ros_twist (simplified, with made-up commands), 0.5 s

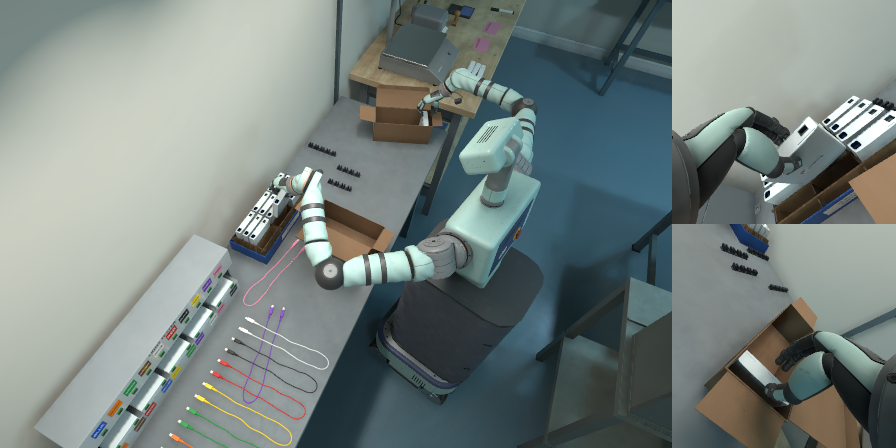R 518 -482 129, 0 0 -100, 81 59 0, 28, tips 13 19 104, 20 60 106, 5 60 105. L 624 300 215, 18 -7 -98, -96 -25 -16, 18, tips 13 -23 104, 20 -53 105, 6 -53 105. Base. Camera -84 922 1348, 35 -46 -81, -77 -64 3

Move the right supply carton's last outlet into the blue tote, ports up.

right_twist: {linear: {x: 0.001, y: 0.003, z: -0.013}, angular: {x: 0.00, y: 0.00, z: 0.00}}
right_gripper: {position: 0.028}
right_thumb: {thumb_x: 0.000, thumb_y: 0.000, thumb_z: 0.000}
right_index: {index_x: 0.000, index_y: 0.000, index_z: 0.000}
right_middle: {middle_x: 0.000, middle_y: 0.000, middle_z: 0.000}
left_twist: {linear: {x: 0.002, y: 0.001, z: -0.012}, angular: {x: 0.04, y: 0.03, z: 0.00}}
left_gripper: {position: 0.003}
left_thumb: {thumb_x: 0.000, thumb_y: 0.000, thumb_z: 0.000}
left_index: {index_x: 0.000, index_y: 0.000, index_z: 0.000}
left_middle: {middle_x: 0.000, middle_y: 0.000, middle_z: 0.000}
cmd_vel: {linear: {x: 0.000, y: 0.000}, angular: {z: 0.000}}
